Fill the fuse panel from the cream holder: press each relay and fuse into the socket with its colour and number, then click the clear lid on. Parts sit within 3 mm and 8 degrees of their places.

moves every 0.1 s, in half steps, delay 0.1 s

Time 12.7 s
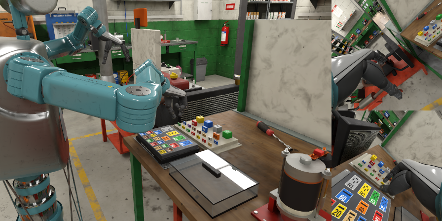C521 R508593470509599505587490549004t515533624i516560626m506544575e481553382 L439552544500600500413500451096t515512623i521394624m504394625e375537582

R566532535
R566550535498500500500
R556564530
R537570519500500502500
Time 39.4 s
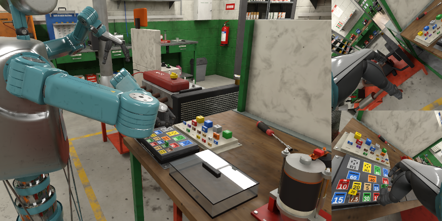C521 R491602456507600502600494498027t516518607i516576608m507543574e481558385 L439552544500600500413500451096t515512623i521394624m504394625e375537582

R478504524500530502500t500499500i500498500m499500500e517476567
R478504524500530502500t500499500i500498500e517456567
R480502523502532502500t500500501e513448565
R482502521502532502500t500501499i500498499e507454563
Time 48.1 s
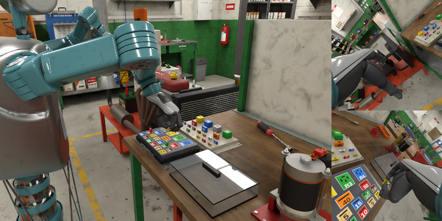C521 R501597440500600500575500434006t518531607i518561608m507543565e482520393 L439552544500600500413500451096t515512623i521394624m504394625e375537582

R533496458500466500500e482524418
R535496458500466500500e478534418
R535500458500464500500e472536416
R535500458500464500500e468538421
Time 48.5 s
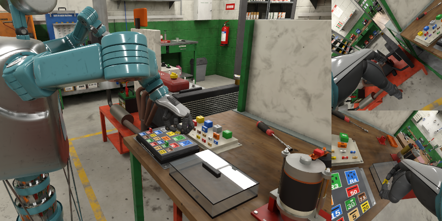C521 R508596431500600500589500455006t518531607i518561608m507543565e478524376 L439553544500600500413500451096t515512623i521394624m504394625e375537582

R535500458500466498500e465536427
R535504458500466500500e461530437
R535506460500464500500
R531506464500464500500
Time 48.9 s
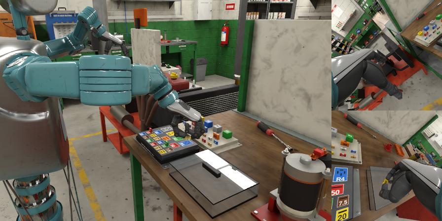C521 R516596423500600500598500480006t518531607i518561608m507543565e470532361 L439552544500600500413500451096t515512623i521394624m504394625e375537582

R526508468500466500500
R526510470500466500500
R524512474500464500500
R520512477500464500500
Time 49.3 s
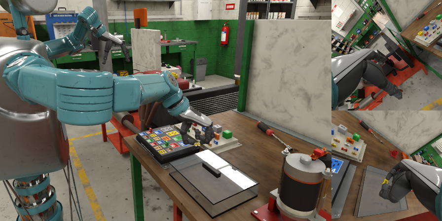C521 R522598416500600500600500506006t518531607i518561608m507543565e463536352 L439552544500600500413500451096t515512623i521394624m504394625e375537582

R516510479500466500500
R513512483500466500500
R511512487500464500500
R509512491500464498500
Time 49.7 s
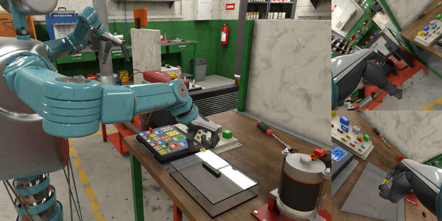C521 R525601412499600500595501532006t518531607i518561608m507543565e458539347 L439552544500600500413500451096t515512623i521394624m504394625e375537582

R506510494500468500500
R502508496500480500500
R500506498
hold
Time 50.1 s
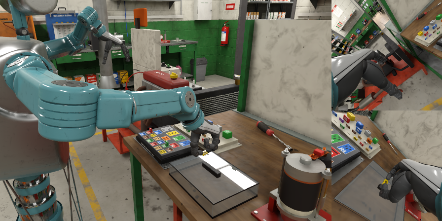C521 R527603410500600500587500549006t518531607i518561608m507543565e457540346 L439552544500600500413500451096t515512623i521394624m504394625e375537582

hold
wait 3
R500510496
R503518492
R502522494
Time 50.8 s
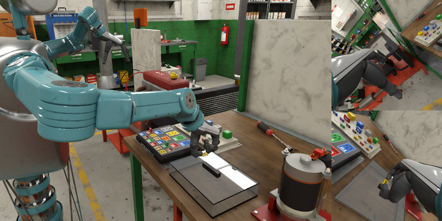C521 R527603410500600500587500549006t518531607i518561608m507543565e457540346 L439552544500600500413500451096t515512623i521394624m504394625e375537582

R500522498
R498518500
R500510500
R500506500
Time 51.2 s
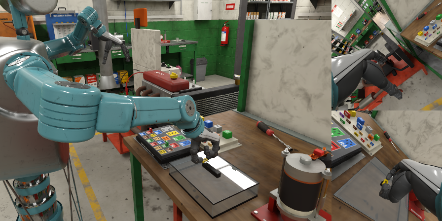C521 R527608409500600500587500549006t518531607i518561608m507543565e457541346 L439552544500600500413500451096t515512623i521394624m504394625e375537582

R500504500
hold
hold
Rt500502498i500497499m500501500
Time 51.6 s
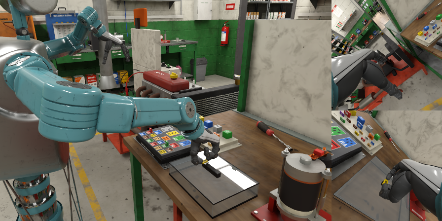C521 R527609409500600500587500549006t518531607i518561608m507543565e458541347 L439552544500600500413500451096t515512623i521394624m504394625e375537582

Rt500501500i500499500
Rt500499500i500501500m500499500
Rt500498500m500499500
Rt500497500i500502500
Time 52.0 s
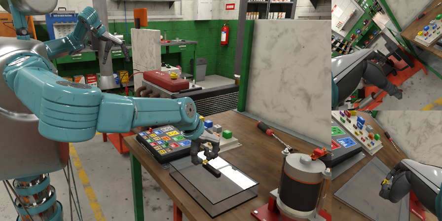C521 R527609409500600500587500549006t518531607i518561609m507544565e458541347 L439552544500600500413500451096t515512623i521394624m504394625e375537582

Rt500496500i500505500m500500501
Rt499494500i499508500m500500505
Rt499496500m500500506
Rm500500506
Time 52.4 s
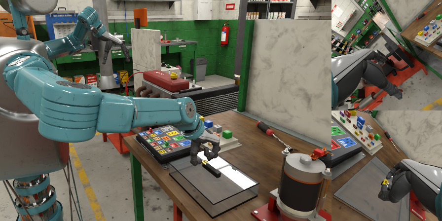C521 R527609409500600500587500549013t517526607i518566608m507543566e458541347 L439552544500600500413500451096t515512623i521394624m504394625e375537582

Rm500501505
Ri500500499
hold
hold
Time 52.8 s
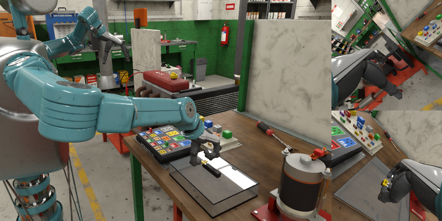C521 R527609409500600500587500549018t517524607i517570608m507544574e458541347 L439552544500600500413500451096t515512623i521394624m504394625e375537582

R500492500
R500484500
R500482500
R500484500
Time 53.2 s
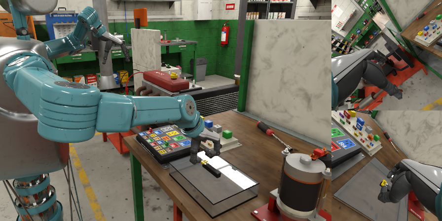C521 R527607409500600500587500549018t517524607i517570607m507544574e457541346 L439552544500600500413500451096t515512623i521394624m504394625e375537582

R500488500
hold
hold
hold
R500502502486498493500
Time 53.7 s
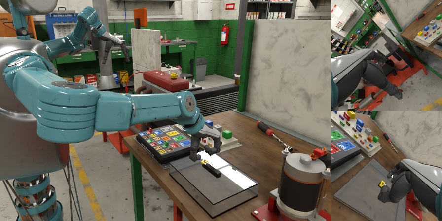C521 R527605409500600500587500549018t517524607i517570607m507544574e457541346 L439552544500600500413500451096t515512623i521394624m504394625e375537582

R498502502475498486500
R498500504469500482500
R498500502469500482500
R498502500469500482500
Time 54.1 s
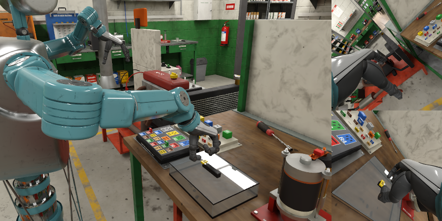C521 R527605409509598485587500550018t517524607i517570607m507544574e459540348 L439552544500600500413500451096t515512623i521394624m504394625e375537582

R500504498469500482500
R500504500469498482500
R500504500469498484500
R498504502469500484500
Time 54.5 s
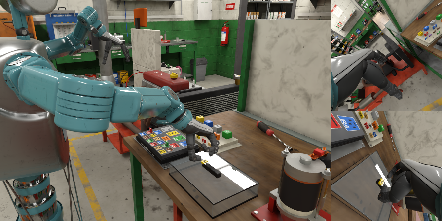C521 R527605408522590463586500550018t517524607i517570607m507544574e463539352 L439552544500600500413500451096t515512623i521394624m504394625e375537582

R498506502469500482500
R498506504469500482500
R498504504471500484500
R500502502481498489500
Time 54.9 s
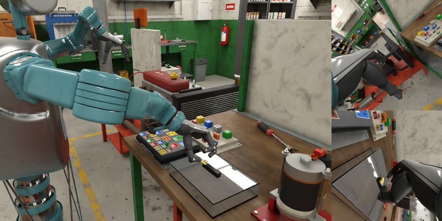C521 R527606408532578446586500551018t517524607i517570607m507544574e469539359 L439552544500600500413500451096t515512623i521394624m504394625e375537582

hold
hold
hold
hold
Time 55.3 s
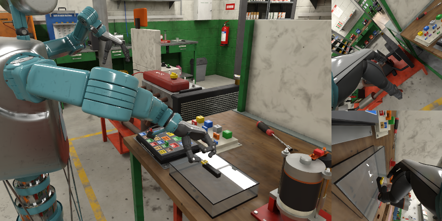C521 R527606408537569438586500551018t517524607i517570607m507544574e472539361 L439552544500600500413500451096t515512623i521394624m504394625e375537582

R498506500
R498510500
R500514502
R500514502
R500510500
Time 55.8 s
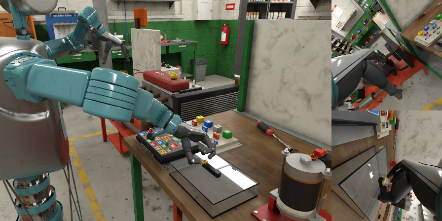C521 R527608408537569438586500551018t517524607i517570607m507544574e472540362 L439552544500600500413500451096t515512623i521394624m504394625e375537582

R500506500
R500504500
hold
hold
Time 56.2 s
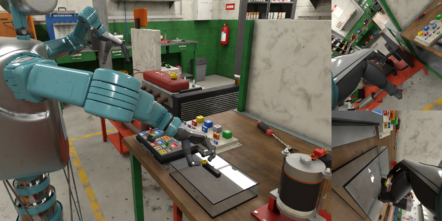C521 R527609408537569438586500551018t517524607i517570607m507544574e472540363 L439552544500600500413500451096t515512623i521394624m504394625e375537582

hold
Rt501505499i500495500
hold
Rt501504500
Rt500502500i500495500
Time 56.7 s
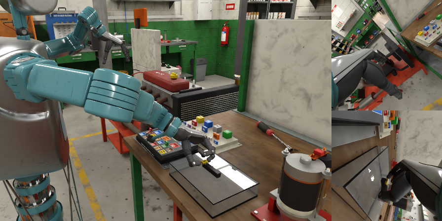C521 R527609408537569438586500551012t517528606i517566608m507544574e472540363 L439552544500600500413500451096t515512623i521394624m504394625e375537582

hold
Rt500502500i500495500
Rt500503500i500499500
Rt501500500
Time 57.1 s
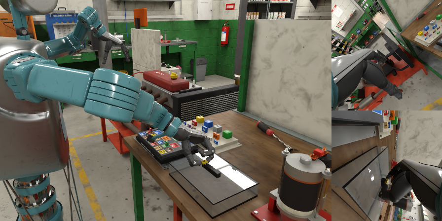C521 R527609408537569438586500551008t517530606i518562608m507544574e472540363 L439552544500600500413500451096t515512623i521394624m504394625e375537582

Rt500500499i500498499
Rt500502498i501495497m500500497
Rt500504498i501494497
Rm500500497
